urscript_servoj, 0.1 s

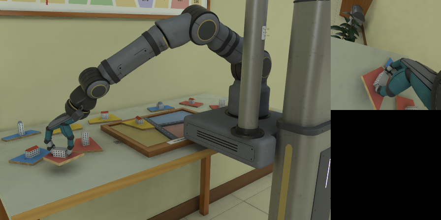R joints -92 54 -23 73 -12 28 53, 241 569 58, 0 0 -100, 77 64 0, 33, tips 12 16 105, 18 61 105, 3 62 105. Torso joints 539. Base. Camera -526 796 378, 76 -59 -27, -61 -79 0
servoj([-1.6090, 0.9507, -0.4062, 1.2661, -0.2173, 0.4822, 0.9275])
rq_move(151)
set_thumb([0.012, 0.016, 0.105])
set_index([0.018, 0.061, 0.105])
set_middle([0.003, 0.062, 0.105])
set_torso([0.539])
set_base([0.000, 0.000, 0.0000])

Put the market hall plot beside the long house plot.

servoj([-1.6982, 0.8996, -0.5245, 1.4158, -0.2231, 0.4999, 1.1160])
rq_move(197)
set_thumb([0.013, 0.021, 0.104])
set_index([0.018, 0.059, 0.105])
set_middle([0.003, 0.061, 0.105])
